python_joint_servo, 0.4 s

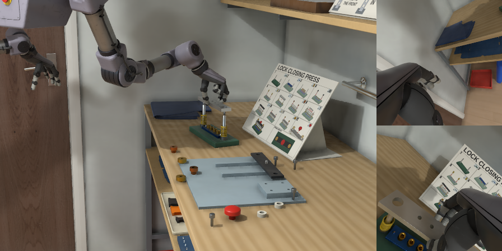R joints 26 -8 71 -29 -64 36, 631 -258 144, 3 -2 -100, 87 -49 4, 34, tips 16 22 124, 23 71 126, 5 71 125, -12 43 55, -28 40 50. L joints -34 33 137 11 -63 26, 320 340 175, 0 0 -100, -100 0 0, 96, tips 15 12 123, 26 -105 124, 5 -106 125, -16 -106 122, -40 -102 103. Torso joints 605. Base. Camera -966 -1361 589, 76 59 -27, 61 -79 1
right.servo_j([0.456, -0.138, 1.231, -0.513, -1.116, 0.626])
right.gripper.move(0.034)
right.move_thumb(0.016, 0.022, 0.124)
right.move_index(0.023, 0.071, 0.126)
right.move_middle(0.005, 0.071, 0.125)
right.move_ring(-0.012, 0.043, 0.055)
right.move_little(-0.028, 0.040, 0.050)
left.servo_j([-0.592, 0.573, 2.388, 0.199, -1.108, 0.457])
left.gripper.move(0.096)
left.move_thumb(0.015, 0.012, 0.123)
left.move_index(0.026, -0.105, 0.124)
left.move_middle(0.005, -0.106, 0.125)
left.move_ring(-0.016, -0.106, 0.122)
left.move_little(-0.040, -0.102, 0.103)
torso.move(0.605)
base.move(0.000, 0.000, 0.000)

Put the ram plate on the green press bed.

right.servo_j([0.452, -0.132, 1.198, -0.511, -1.086, 0.657])
right.gripper.move(0.019)
right.move_thumb(0.020, 0.057, 0.111)
right.move_index(0.021, 0.052, 0.120)
right.move_middle(0.005, 0.054, 0.119)
left.servo_j([-0.591, 0.572, 2.388, 0.198, -1.108, 0.456])
